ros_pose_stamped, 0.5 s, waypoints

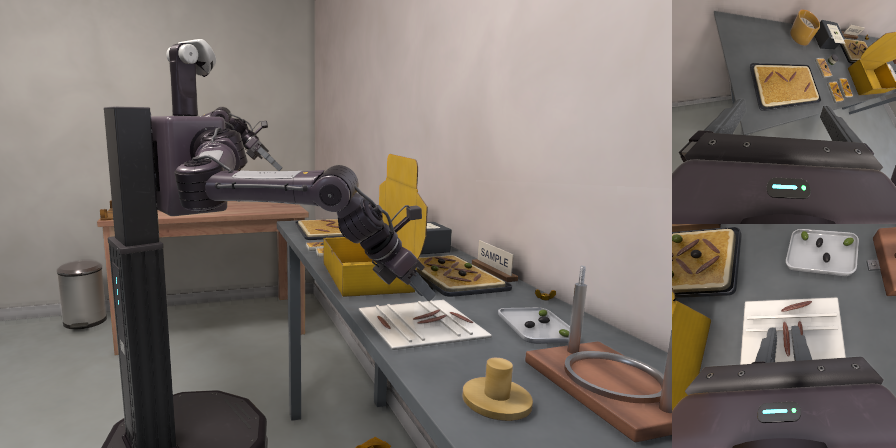R 246 -780 64, 65 -20 -73, -30 -95 0, 21. L 469 225 233, 42 -66 -62, -65 -70 31, 110. Base. Camera -441 -1415 394, 58 79 -21, 81 -59 1
right_pose: {position: {x: 0.2460, y: -0.7800, z: 0.0637}, orientation: {x: 0.920, y: -0.142, z: 0.362, w: 0.053}}
right_gripper: {position: 0.0210}
left_pose: {position: {x: 0.4692, y: 0.2249, z: 0.2329}, orientation: {x: 0.859, y: -0.269, z: 0.332, w: 0.282}}
left_gripper: {position: 0.1100}
base: {forward: 0.0000, left: 0.0000, turn_left: 0.000}

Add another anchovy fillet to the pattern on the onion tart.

right_pose: {position: {x: 0.2539, y: -0.7805, z: 0.0527}, orientation: {x: 0.921, y: -0.128, z: 0.365, w: 0.052}}
left_pose: {position: {x: 0.4690, y: 0.2253, z: 0.2328}, orientation: {x: 0.859, y: -0.269, z: 0.333, w: 0.282}}
base: {forward: -0.0001, left: 0.0000, turn_left: 0.000}
